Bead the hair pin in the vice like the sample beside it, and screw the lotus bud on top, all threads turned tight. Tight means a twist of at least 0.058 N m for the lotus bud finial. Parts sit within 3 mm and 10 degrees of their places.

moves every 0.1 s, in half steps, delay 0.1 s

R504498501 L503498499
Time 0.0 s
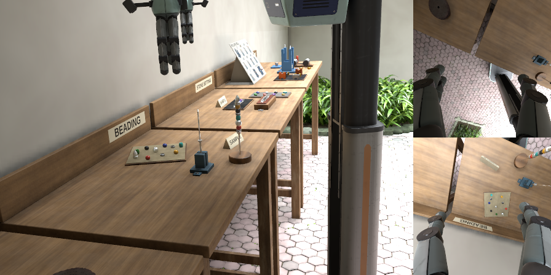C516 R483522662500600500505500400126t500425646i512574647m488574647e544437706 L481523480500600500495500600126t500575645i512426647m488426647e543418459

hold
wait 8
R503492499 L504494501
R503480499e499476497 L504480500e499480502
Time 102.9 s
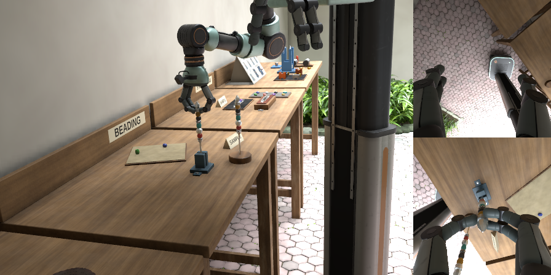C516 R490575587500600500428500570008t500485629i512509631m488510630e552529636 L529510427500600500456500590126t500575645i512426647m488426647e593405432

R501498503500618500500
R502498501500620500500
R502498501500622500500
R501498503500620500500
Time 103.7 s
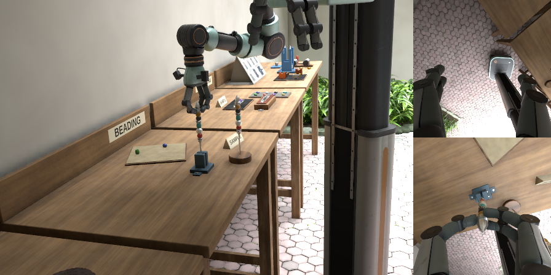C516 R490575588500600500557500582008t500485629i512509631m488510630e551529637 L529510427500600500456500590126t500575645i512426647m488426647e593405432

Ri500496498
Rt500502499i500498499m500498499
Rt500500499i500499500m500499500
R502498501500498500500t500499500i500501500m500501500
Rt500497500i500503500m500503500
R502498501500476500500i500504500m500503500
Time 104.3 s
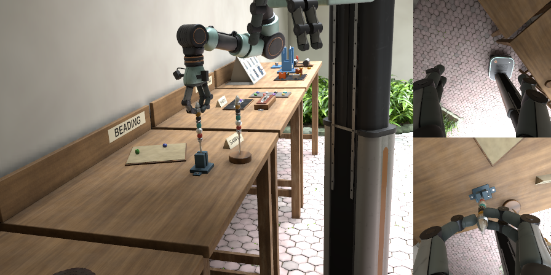C516 R490575588500600500556500583010t500483630i512510631m488511631e551528637 L529510427500600500456500590126t500575645i512426647m488426647e593405432

R502498501500434500500
R502498501500398500500t500500499m500502500
R502500501499382502500i500503500m500502500
R501500503499380502500t500501500
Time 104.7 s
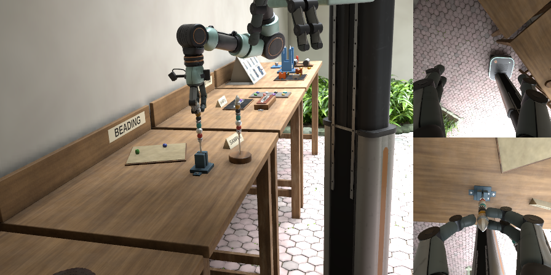C516 R490575587500600500508500600015t500482629i512514631m488514631e551529636 L529510427500600500456500590126t500575645i512426647m488426647e593405432

R503498503500382500500
R503498503500380500500
R501498503500380500500t500501500
R501500503500378500500
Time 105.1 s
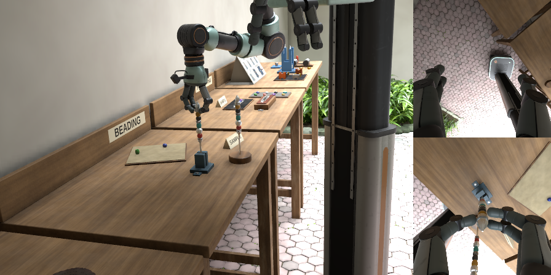C516 R490575588500600500430500572016t500482629i512516631m488515631e551528637 L529510427500600500456500590126t500575645i512426647m488426647e593405432

R502500501500382500500
R504500501500382500500
R503498503500382500500
R501498503500382500500
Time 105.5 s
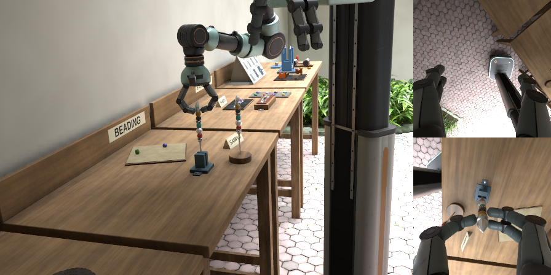C516 R490575588500600500400500495016t500483629i512516631m488515631e551528637 L529510427500600500456500590126t500575645i512426647m488426647e593405432

R499498502500382500500
R501500503500380500500
R501500503500380500500
R501498503500382500500
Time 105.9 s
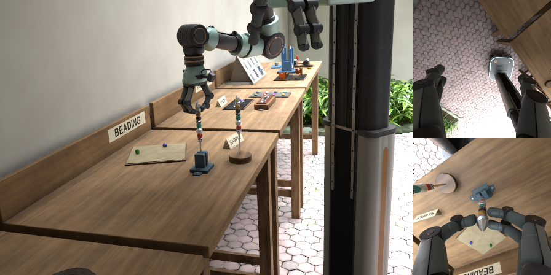C516 R490575588500600500446500416016t500483629i512516631m488515631e551528637 L529510427500600500456500590126t500575645i512426647m488426647e593405432

R499498502500380500500
R499498502500380500500
R502500501500382500500
R502498501500380500500
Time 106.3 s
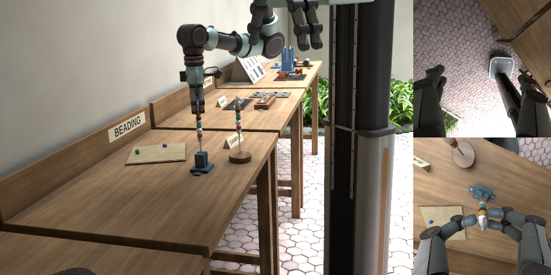C516 R490575588500600500528500404016t500483629i512516631m488515631e551528637 L529510427500600500456500590126t500575645i512426647m488426647e593405432

R502498501500380500500
R500498500500380500500
R502500501500380500500
R502500501500380500500
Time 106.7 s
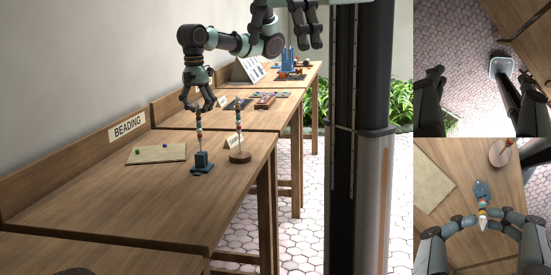C516 R490575588500600500586500449016t500483629i512516631m488515631e551529637 L529510427500600500456500590126t500575645i512426647m488426647e593405432

R502498501500382500500
R502498501500382500500
R502498501500390500500
R501500503500430500500
